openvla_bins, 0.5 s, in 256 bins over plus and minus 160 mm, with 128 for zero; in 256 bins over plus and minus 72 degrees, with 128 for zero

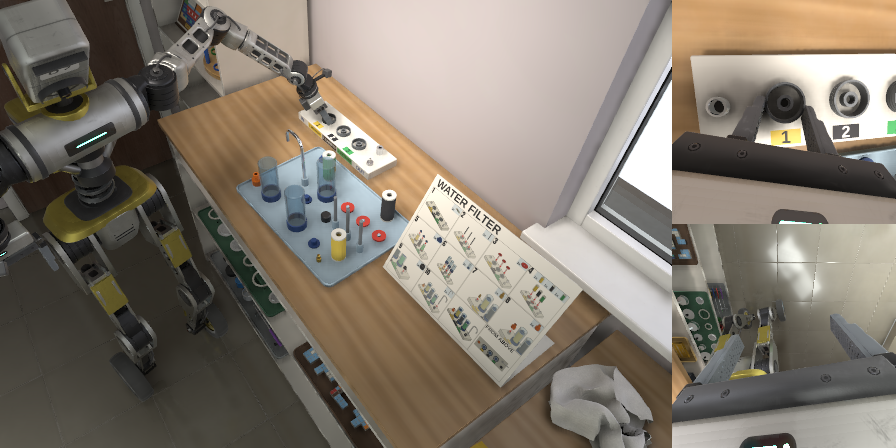R -608 113 993, 0 67 74, -67 55 -50, 110. L -35 -370 1763, 42 50 76, 36 67 -65, 47. Base. Camera 1111, 0 -67 -74

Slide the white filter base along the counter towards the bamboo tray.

128 128 128 128 128 128 255 136 136 120 128 127 128 144 128 128 128
